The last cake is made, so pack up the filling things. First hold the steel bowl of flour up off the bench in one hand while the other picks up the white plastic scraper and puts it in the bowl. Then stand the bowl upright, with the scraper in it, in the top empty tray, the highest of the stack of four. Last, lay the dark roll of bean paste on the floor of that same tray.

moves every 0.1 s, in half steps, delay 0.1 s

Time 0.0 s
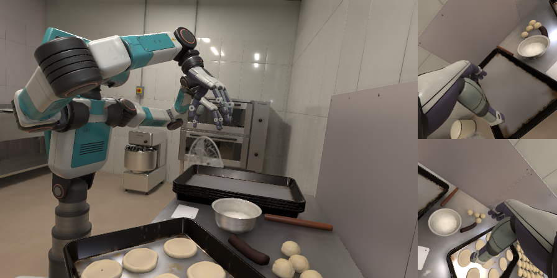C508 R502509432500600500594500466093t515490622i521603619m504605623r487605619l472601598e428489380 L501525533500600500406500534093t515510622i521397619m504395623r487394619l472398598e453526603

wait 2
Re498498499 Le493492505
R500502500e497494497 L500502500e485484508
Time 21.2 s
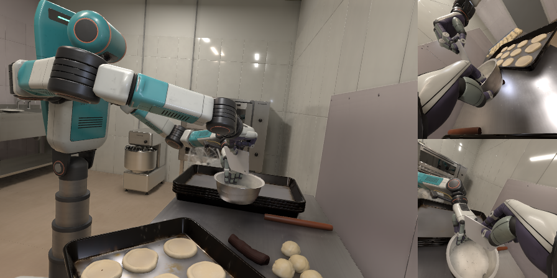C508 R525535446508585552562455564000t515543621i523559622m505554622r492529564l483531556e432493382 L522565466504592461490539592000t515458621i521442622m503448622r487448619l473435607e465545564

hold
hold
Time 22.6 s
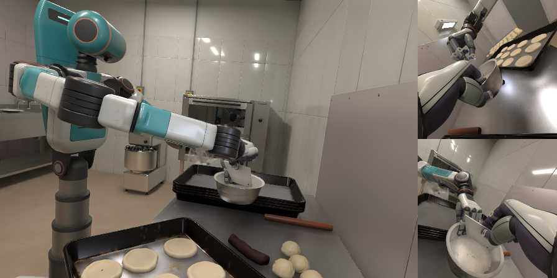C508 R527549447512582556550446568000t515543621i523559622m506554622r492529564l483531556e435507387 L522565466504592461490539592000t515458621i521442622m503449622r487448619l473435607e465545564

R502514501
R499506502
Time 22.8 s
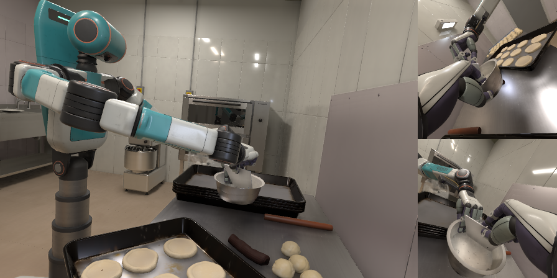C508 R528551447512582556550446568000t515543621i523559622m506554622r492529564l483531556e435509388 L522565466504592461490539592000t515458621i521442622m503449622r487448619l473435607e465545564

hold
L500496500
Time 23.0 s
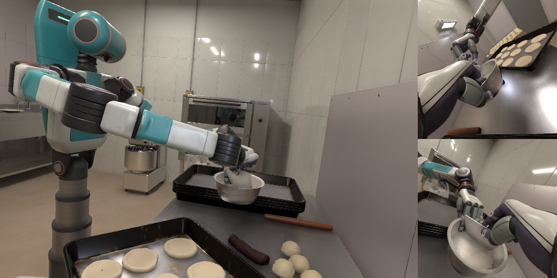C508 R528551447512582556550446568000t515543621i523559622m506554622r492529564l483531556e435509388 L522565466504592461490539592000t515458621i521442622m503449622r487448619l473435607e465545564

hold
hold
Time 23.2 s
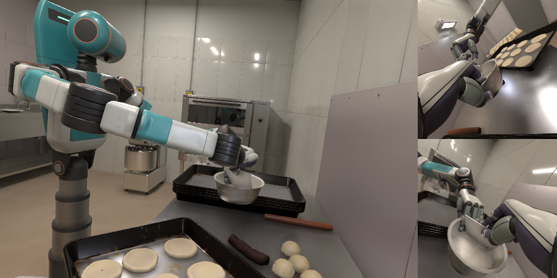C508 R528551447512582556550446568000t515543621i523559622m506554622r492529564l483531556e435509388 L522565466504592461490539592000t515458621i521442622m503449622r487448619l473435607e465545564

hold
hold
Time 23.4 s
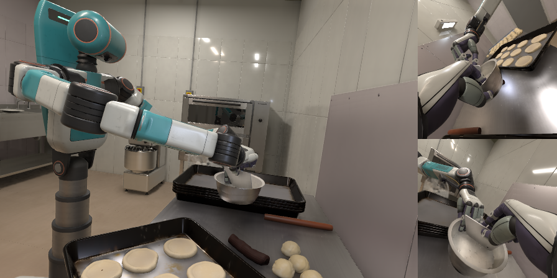C508 R528551447512582556550446567000t515543621i523559622m506554622r492529564l483531556e435509388 L523565466504592461490539592000t515458621i521442622m503449622r487448619l473435607e465545564

hold
R499496504t499507497i499496499m500493497r500500499
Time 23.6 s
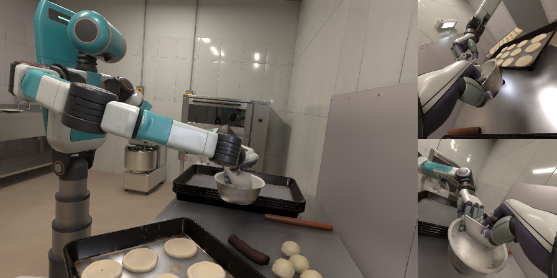C508 R528551447512582556550446568000t515543621i523559622m506554622r492529564l483531556e435509388 L522565467504592461490539592000t515458621i521442622m503449622r487448619l473435607e465545564

R500498506t500502499i500499499m500498499r500500499l500500501 L498498499
R499498507t500499500i500501500m500501500r499500500l499500500
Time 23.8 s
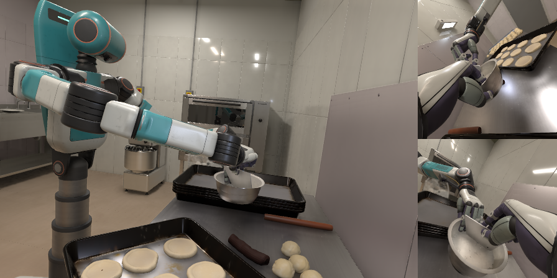C508 R528551448512582556550446568000t515543621i523559622m506555623r492529564l483531557e435508388 L522565466504592461490539592000t515458621i521442622m503449622r487448619l473435607e465545564

R498498506r499500500l501500500
R499498504t500499500i500501500m500501500r500500499l501500500 L500496500
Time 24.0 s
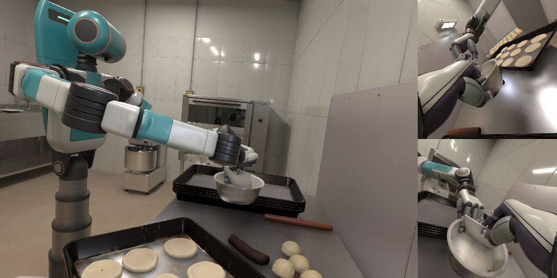C508 R528551448513582556550446567001t515542622i523560622m506556623r492529564l482531556e435508388 L522566466504592461490539592000t515458621i521442622m503449622r487448619l473435607e465545564

R499498502t500499500i500501500r501500500l501500500
R493494496t500496499i500504500m500504499
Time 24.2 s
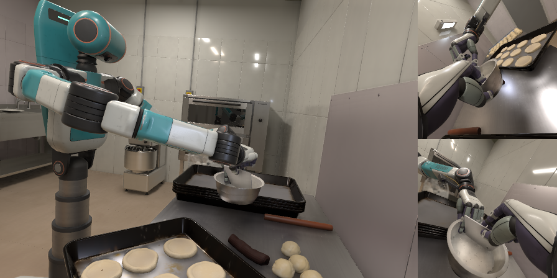C508 R528551449512582556550446568002t515541622i523560622m506556623r492529564l483531556e435508388 L522565466504592461490539592000t515458621i521442622m503449622r487448619l473435607e465545564

R485490493t500490500i500509501m500509500r500500503l500500502 L497496503
R476486482t500486500i501513501m500512500r499500503l500500508 Lt496478489m502510494r501506497
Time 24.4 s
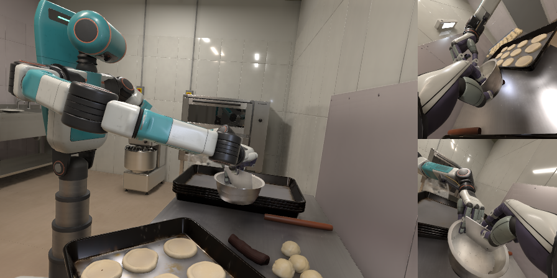C508 R527550448512582556550446567007t515539621i523562622m506558622r493529565l483531556e434508386 L523565466504592461490539592000t515458621i521442622m503449622r487448619l473435607e465545564

R471482473498500499500t500486501i501515501m500513501r499501509l500500506
R473484461494504500500t500487500i501514500m500512500l500501509
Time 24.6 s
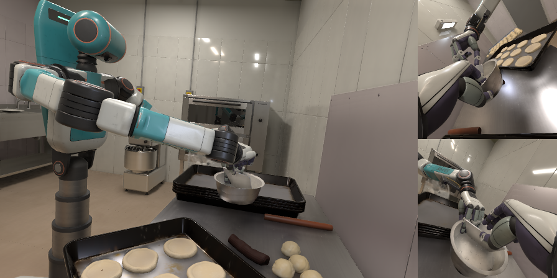C508 R524549446513582556550446568024t515530622i523571623m506566623r492529568l483531560e431506383 L522565467504592461490539592000t514458621i521442622m502449622r487449619l473435607e465545564

R482488456488506505500t500488500i500513500m500511500r500501504l500501505 L500496503t497477488m503511493r501504498
R499498452481512510500t500489500i500510500m500509500r500501503l500501505 L504496517498496499500
